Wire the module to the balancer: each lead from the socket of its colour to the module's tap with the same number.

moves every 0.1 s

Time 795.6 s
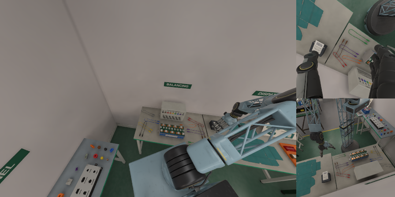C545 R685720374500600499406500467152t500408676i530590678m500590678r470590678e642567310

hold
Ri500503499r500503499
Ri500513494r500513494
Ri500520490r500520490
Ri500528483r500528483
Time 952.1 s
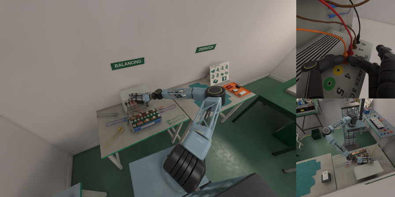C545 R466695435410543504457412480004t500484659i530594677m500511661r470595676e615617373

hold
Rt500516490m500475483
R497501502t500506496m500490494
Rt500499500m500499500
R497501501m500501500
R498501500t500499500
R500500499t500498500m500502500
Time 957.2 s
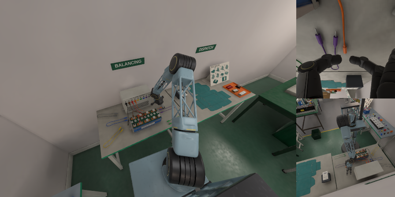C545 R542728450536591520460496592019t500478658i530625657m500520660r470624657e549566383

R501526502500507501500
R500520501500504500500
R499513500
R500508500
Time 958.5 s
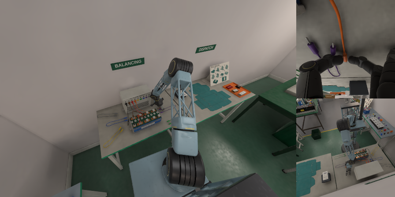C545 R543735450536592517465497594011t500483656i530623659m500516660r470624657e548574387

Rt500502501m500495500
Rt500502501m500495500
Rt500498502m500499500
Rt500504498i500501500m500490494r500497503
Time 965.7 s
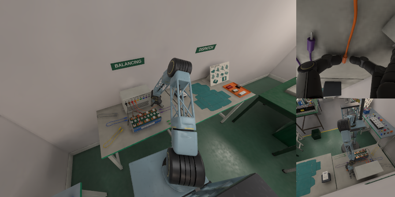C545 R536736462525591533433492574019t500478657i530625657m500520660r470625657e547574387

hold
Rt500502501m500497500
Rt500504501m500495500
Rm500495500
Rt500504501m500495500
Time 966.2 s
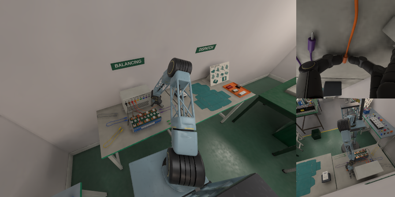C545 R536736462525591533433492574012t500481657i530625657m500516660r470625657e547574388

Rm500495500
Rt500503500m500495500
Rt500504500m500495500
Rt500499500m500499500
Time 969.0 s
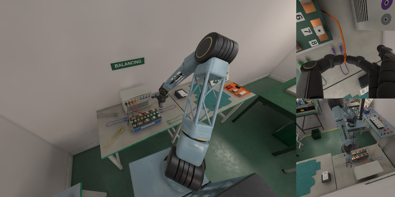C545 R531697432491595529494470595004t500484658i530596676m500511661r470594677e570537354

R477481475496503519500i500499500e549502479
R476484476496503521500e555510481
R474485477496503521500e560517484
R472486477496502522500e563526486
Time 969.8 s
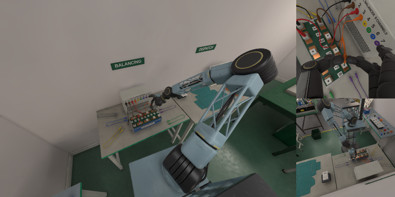C545 R507686412442579521514485598004t500484658i530595676m500511661r470594676e610552343

R467496482495500523500e554566503
R467499484496499521500e546568506
R469500485496499520500e539569507
R470503487496499519500e533571508
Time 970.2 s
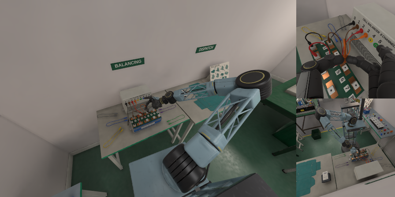C545 R493684406422561516517495598004t500484658i530595676m500511661r470594676e628576345

R471507488496499517500e527573509
R473511489497499515500e520572510
R480514491498500512500e516562506
R488516494499500508500t500517488i500499500m500474481e510549504
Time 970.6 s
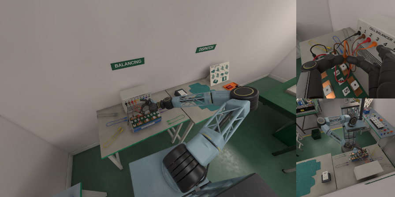C545 R483687401411544513516503599004t500484658i530595676m500511661r470594676e636602349

R495515497t500515490i500499501m500476484r500499500e505532502
R498512499t500512492i500497501m500481488r500497501e502516502
Rt500509494m500486491
R500502500i500499501r500499500
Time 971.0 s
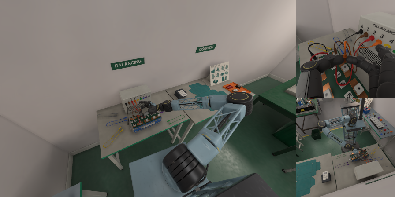C545 R481692400410541513516504599004t500484658i530592677m500511661r470592677e637611350

Ri500501500r500501500
Ri500502499
hold
R500502500
R500506500501500501500
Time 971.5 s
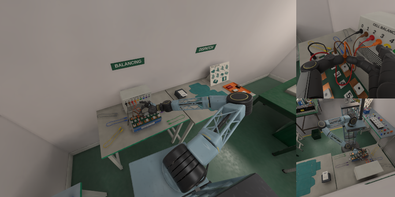C545 R481693401410542513516504599004t500484658i530594676m500511661r470594677e637611350

R499511500503500502500
R499514500503500502500
R500514500503500501500
R500512500
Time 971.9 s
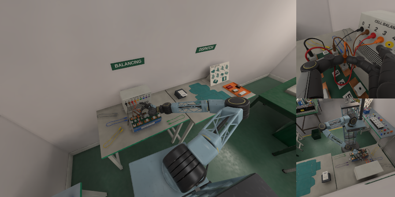C545 R481698401409539514516500599004t500484658i530594676m500511661r470593677e639620349

R500509500
R500506500
R500504500
Rt500510494i500501500m500484490r500501499
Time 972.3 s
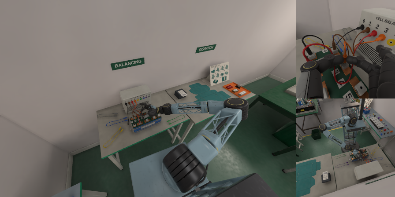C545 R481700401409539515516500599004t500484658i530594676m500511661r470593677e639622349

Rt500512493m500481488
Rt500513492m500479486
Rt500515490m500476483
R500501500t500518488m500472480
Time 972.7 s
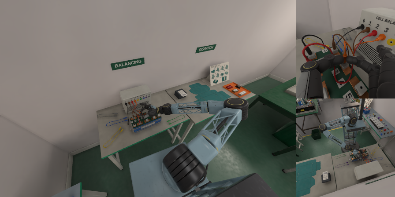C545 R481700401409539514516500599004t500484658i530595676m500511661r470594676e639622349

R500503500t500519487m500471478
R500506500
R499508500
R499509500
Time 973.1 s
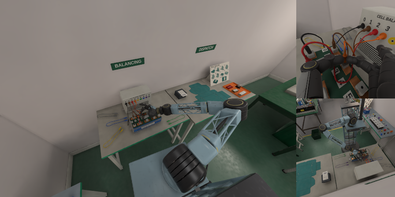C545 R481702401409539514516500599004t500484658i530595676m500511660r470594676e639624349

R499510500
R499509501
hold
R499504500
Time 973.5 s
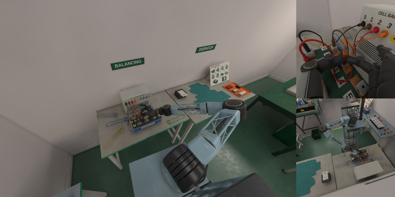C545 R481704401409539514516500599004t500484658i530595676m500511660r470594676e639626350

hold
hold
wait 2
R500500500
hold
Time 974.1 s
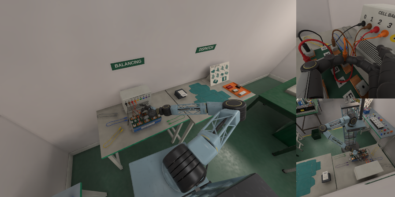C545 R481704401409539515516500599004t500484658i530595676m500511660r470594676e639626350

hold
Rt500520487m500470478
R500500500
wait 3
Rm500470478r500501500
R499501500t500514491i500509496m500479486r500509496
Rt500503497i500520489m500495495r500520489
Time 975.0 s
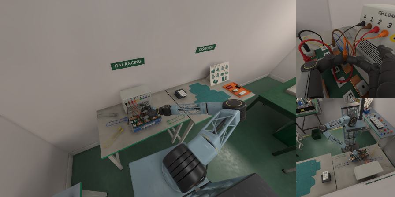C545 R481704401409539515516500599004t500484659i530600674m500511661r470599674e639626350

Rt500496499i500523486m500506499r500527482
Ri500520486m500508499r500519487
Rt500495500i500512490m500509501r500512491
Rt500497500i500507494m500504501r500505496
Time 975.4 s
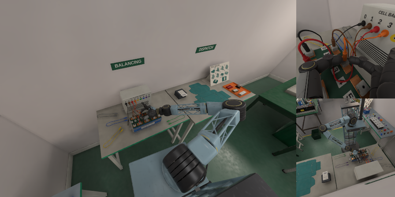C545 R481704401409539515516500599016t500480658i530622660m500519660r470624658e639626350

Rt500499500
Ri500504496m500499500
Ri500502498r500502498
hold
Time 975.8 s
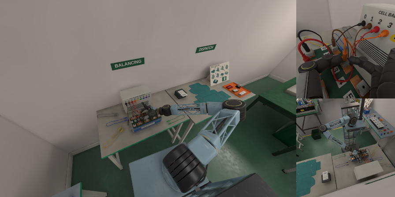C545 R481704401409539515516500599016t500479658i530623659m500518660r470623659e639626350

Ri500503497
Ri500503497
R498498500498500499500
R497495500497500499500
R496494501497500499500
R496494500497500499500
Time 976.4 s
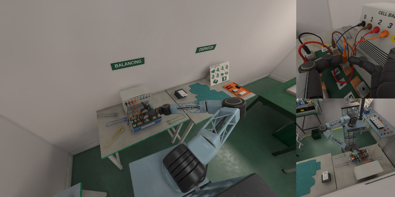C545 R480703401409540513516503599016t500479658i530622659m500518660r470623659e637622352

hold
hold
hold
hold
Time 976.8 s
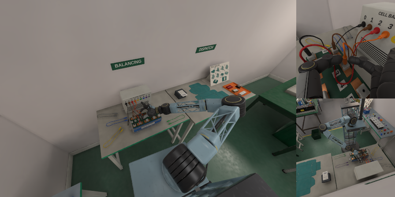C545 R479702401410541513516505599016t500479658i530622659m500518660r470623659e636620353

Ri500502498r500502498
Rt500504500m500496500
Rt500505500m500495500
Rm500495500
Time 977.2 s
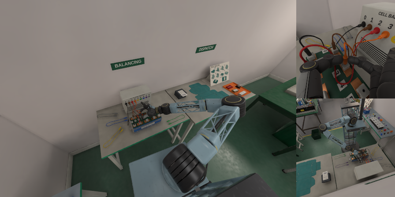C545 R479702401410541513516505599010t500482658i530621660m500515660r470622660e636620353

Rt500499500m500495500
Rt500503498m500493497r500502498
Rt500511494i500499500m500482489r500499501
Rt500519489i500496504m500473481r500495504
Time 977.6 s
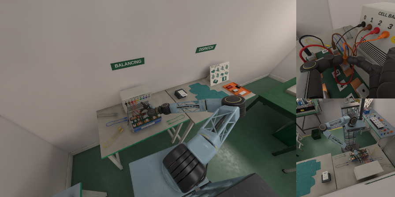C545 R479702401410541513516505599006t500483657i530619662m500512659r470620661e636620353

R500500500t500519488i500493506m500472480r500493506
Ri500493505r500492506
Rt500518489i500493505r500492506
Ri500494504r500493505
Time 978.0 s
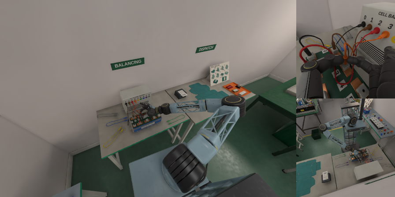C545 R479702401410541513516505599004t500484657i530611668m500512659r470611668e636620353

Ri500493504r500494504
Rr500497502
Ri500494503r500498501
R500501500i500494503r500498501
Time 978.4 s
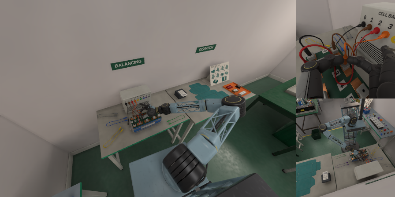C545 R479702401410541513516505599004t500485657i530603672m500512659r470607671e636620353

R500503500i500494503m500472480
R499506500i500494503r500497502
R499509500
R499513500t500518489i500496502r500497501
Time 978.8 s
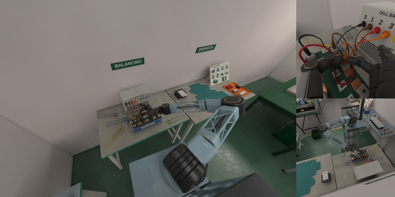C545 R479703401410541513516504599004t500485657i530597675m500512659r470604673e636621353

R499517501i500497501r500499500
R498516501
Rm500472481r500496502
hold
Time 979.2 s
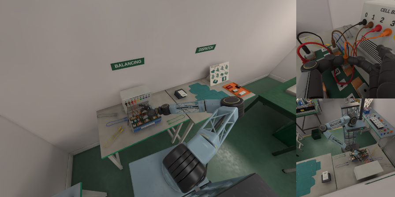C545 R479705401410541513516504599004t500485656i530594676m500513659r470601674e635623354

hold
R498510501t500517491i500501500m500472482
R498507501t500511495i500509496m500480489r500505497
R498506501t500500499i500517491m500496497r500512493
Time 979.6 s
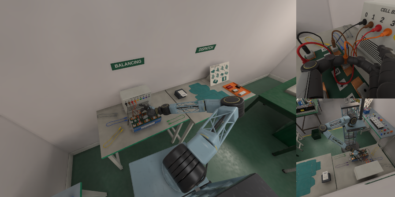C545 R479704401410542513516504599005t500485656i530599674m500513659r470601674e635622354

R498504501t500493502i500523486m500506501r500522485
R498502501t500493502i500520486m500508501r500521485
R499497501500500500500t500493502m500509502
R504493499500500498500t500495502i500506495m500505501
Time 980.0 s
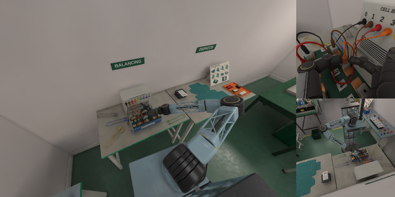C545 R479704401410542513516504599019t500478657i530620661m500520660r470623658e636622353

R509492497500500495500t500498501i500505496m500501501r500502498
R512490496499500492500t500501500
R512487495499499489500t500501500m500499500
R510485495499499488500
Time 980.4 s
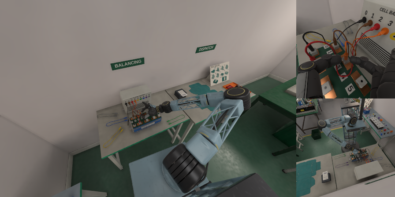C545 R484700399416552512516503599020t500477658i530624657m500521660r470624657e632604354

R508485495499499487500e473431503
R506486494499498487500e467434503
R504487494499498487500
R503487494499498487500
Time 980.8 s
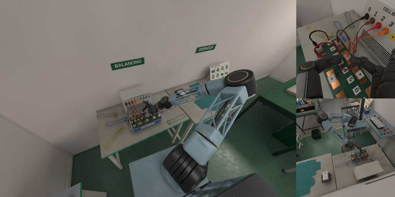C545 R487695397426566510515502599020t500477658i530624657m500520660r470625657e620577355

R503485494499498487500
R503484494499498487500e454440492
R502484494499498487500
R502484494500498487500
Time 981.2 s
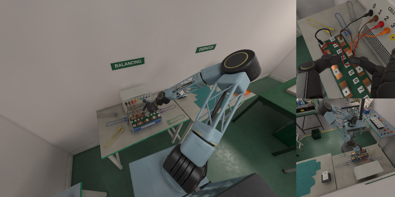C545 R488689394439579507513501599020t500477658i530624657m500520660r470625657e602553352

R502481493500497486500e448447483
R501480492499497486500e449451480
R501479491499497485500e448455477
R498477490499496484500e447458473
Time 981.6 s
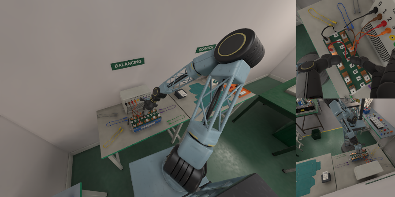C545 R489682391455589505509499600020t500477658i530624657m500520660r470625657e582534344

R494473487499495484500e448462471
R484472485500495486500e451467472
R475474483501495489500e454473475
R463480482503493492500e457481482
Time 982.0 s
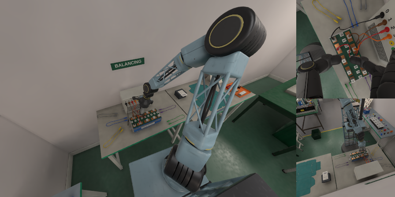C545 R483671385472596503503497600020t500477658i530625657m500520660r470625657e563520333

R455486482505490495500
R450494483506487495500e463495501
R449501485508485494500e466502511
R452508488508484494500e468507518
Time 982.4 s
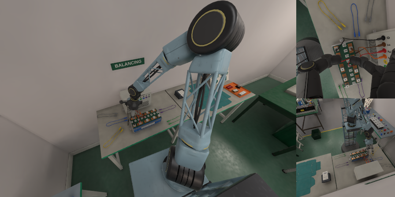C545 R463669379479597508483488598020t500477658i530625657m500520660r470625657e547517332

R459513489508484493500e469510520
R465515491508484493500e468512521
R467519492509483492500e467515524
R469524492509483491500e465519528
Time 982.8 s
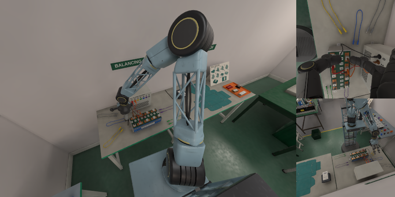C545 R449676376486598515460480589020t500477658i530625657m500520660r470625657e535522341

R471528492509482490500e464524532
R474530493509482489500e463527531
R477531494509483489500e457527525
R478534493508483489500e452526519
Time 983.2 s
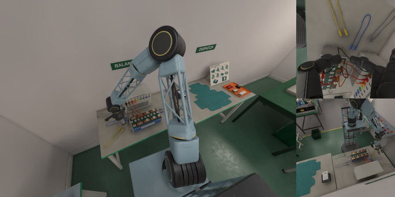C545 R439688374496597525437478574020t500477658i530625657m500520660r470625657e519533353

R479539493508482488500e446530517
R482547492508480486500e441537517
R484552492508481485500e439542516
R488554492507483486500e442546514
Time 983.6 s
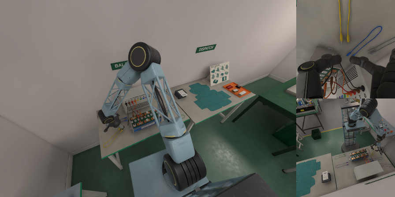C545 R431707371507594535416486553020t500477658i530625657m500520660r470625657e497547361

R492550493506486489500e450543510
R496540496504490493500e465534507
R499525498503495496500e479521504
R501511499
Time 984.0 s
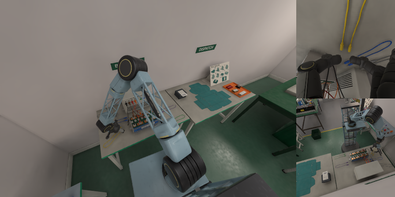C545 R430721370511591541410492542020t500477658i530625657m500520660r470625657e482561364

R501503500
hold
hold
R502507501499503501500
R503515502499506501500
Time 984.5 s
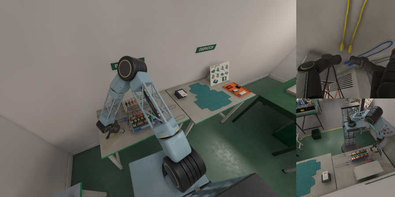C545 R430722370511591540410492543020t500477658i530625657m500520660r470625657e481562365

R504525504499509500500
R504529504500509500500
R504526503500507500500
R502519501500504500500e494518508
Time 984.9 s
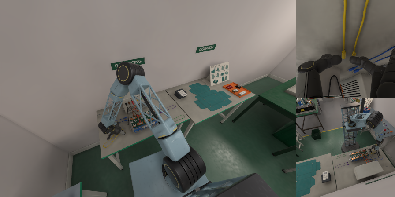C545 R431732371515591538416492553020t500477658i530625657m500520660r470625657e477571368

R501512501500502500500
R501508500
R501505501
hold
